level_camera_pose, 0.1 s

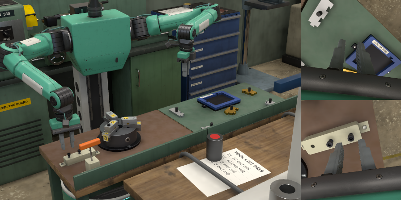R -351 857 1456, 0 100 0, -90 0 -43, 26. L 156 754 1956, 0 100 1, 45 0 89, 20. Camera 937, -1 42 91, 100 3 0
R412714614500600500410500457026 L539688739500600501545500589020

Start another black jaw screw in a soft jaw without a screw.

R412715614500600500411500455026 L539689739
